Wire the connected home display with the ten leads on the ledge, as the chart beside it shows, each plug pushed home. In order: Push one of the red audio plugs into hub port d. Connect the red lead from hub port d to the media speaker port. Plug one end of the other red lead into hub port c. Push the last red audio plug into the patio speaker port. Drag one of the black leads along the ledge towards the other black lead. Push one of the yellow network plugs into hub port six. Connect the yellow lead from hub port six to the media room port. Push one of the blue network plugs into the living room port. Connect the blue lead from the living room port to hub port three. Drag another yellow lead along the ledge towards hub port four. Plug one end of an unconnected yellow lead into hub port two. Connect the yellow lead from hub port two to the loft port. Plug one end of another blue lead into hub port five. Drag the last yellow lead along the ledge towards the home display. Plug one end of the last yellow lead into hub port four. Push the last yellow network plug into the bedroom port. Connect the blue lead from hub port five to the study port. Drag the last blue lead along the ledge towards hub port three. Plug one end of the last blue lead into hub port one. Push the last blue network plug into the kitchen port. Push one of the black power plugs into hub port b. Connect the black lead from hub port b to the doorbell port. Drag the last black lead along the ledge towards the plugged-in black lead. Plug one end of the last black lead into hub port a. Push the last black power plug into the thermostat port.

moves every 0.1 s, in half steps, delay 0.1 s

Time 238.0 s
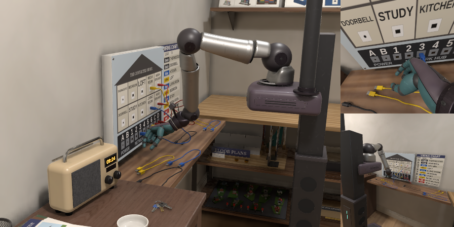C514 R477635654458572445421500561014t515527625i516567625m506543574r490540566l478539560e519521631

hold
R503500503
Re500492524
Re502480557
Re505470581
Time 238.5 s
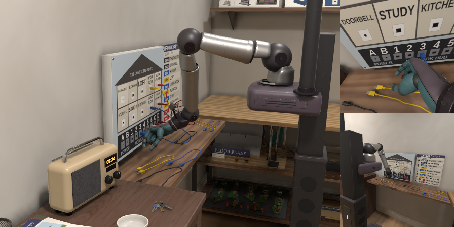C514 R477636654458572445420500561014t515527625i516567625m506543574r490540566l478539560e519520634

Re510468595
Re513474593
hold
Re508492539
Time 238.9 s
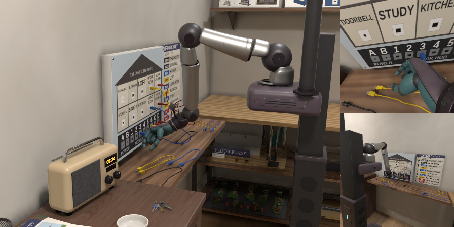C514 R477636654458572445421500561014t515527625i516567625m506543574r490540566l478539560e521515649

hold
hold
hold
R495506486500494500500t500501500i500499500
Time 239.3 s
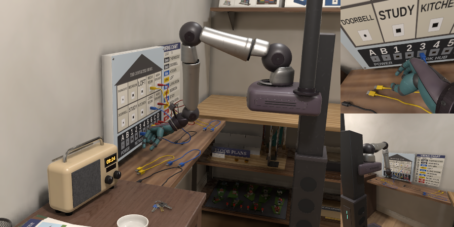C514 R477636654458572445420500561014t515527625i516567625m506543574r490540566l478539560e522515651

R486514469503488497500t500505499i500497499l500500499
R475528448504480496500t500501500i500501500
R470538436507476496500i499500500
R470550433507476496500l501500500
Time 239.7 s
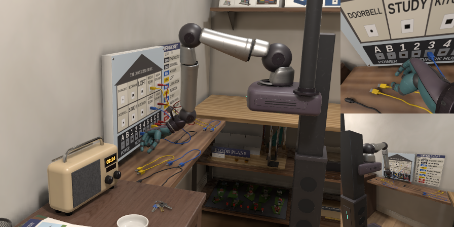C514 R474640647465574443415500553011t515529624i515566625m506543574r490540566l478539559e521518648

R474552440506480498500e488548465
R483550456504486499500e490548474
R489544472501492499500e493540480
R495534486501496499500
